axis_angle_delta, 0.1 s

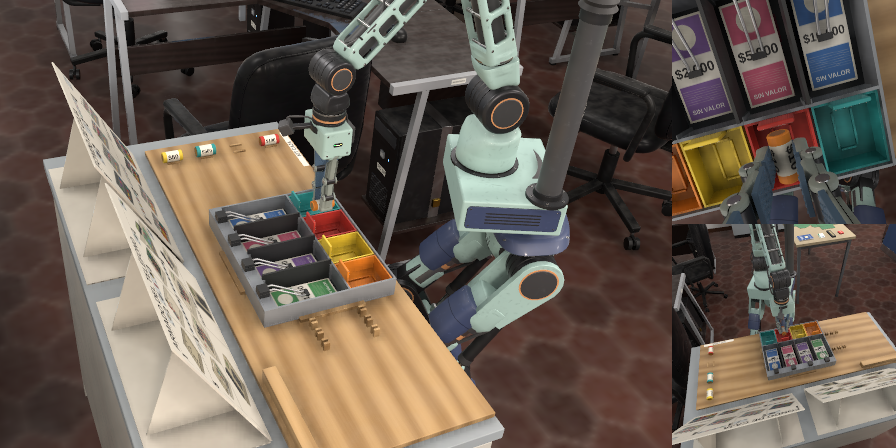R 389 178 121, 0 0 -100, 40 -92 0, 20. Base. Camera 453 1570 1103, -6 -80 -60, -100 2 7

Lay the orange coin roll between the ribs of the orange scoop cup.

position: -2.7 4.7 0.0; rotation: 0.81 0.56 0.18 0.4; gripper: 1.1
